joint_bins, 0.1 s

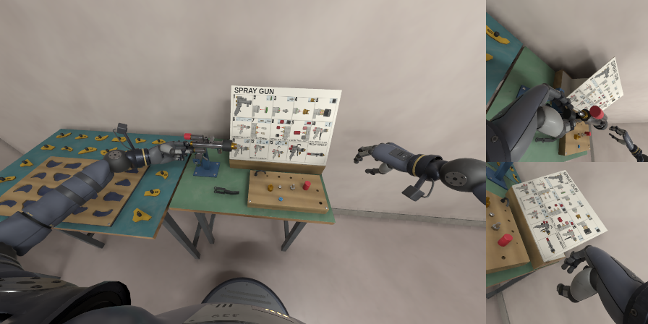R joints 52 85 -62 111 85 -24 -18, 546 -361 972, 41 1 -91, 72 61 33, 30, tips 15 24 125, 24 69 126, 6 69 125, -10 40 66, -22 39 59. L joints 12 63 -20 99 132 -39 35, 530 251 990, 3 -100 0, -91 -2 41, 18, tips 14 -30 125, 24 -63 126, 6 -63 126, -10 -40 66, -21 -39 59. Torso joints 684. Base. Camera 129 10 1394, 67 8 -74, 12 -99 0

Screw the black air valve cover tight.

128 128 128 128 128 128 128 80 128 128 128 128 128 128 128 128 128 128 128 128 128 128 128 154 131 107 123 116 106 177 6 128 125 127 128 129 127 128 128 127 128 128 127 128 128 128 128 128 128 128
